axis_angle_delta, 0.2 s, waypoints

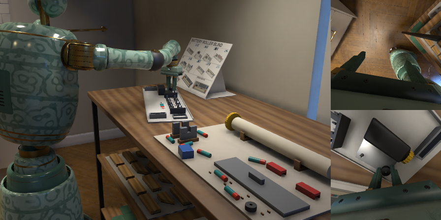R 667 -273 27, 0 0 -100, 2 100 0, 24. L 361 381 128, 0 0 -100, 0 -100 0, 110. Base. Camera -755 -1254 442, 78 56 -30, 58 -81 -1

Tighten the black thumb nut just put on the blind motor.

right position: 0.1 0.0 0.0; rotation: -0.70 -0.09 0.71 0.3; gripper: 0.0
left position: 0.0 0.0 0.0
base: 0.0 0.0 0.0
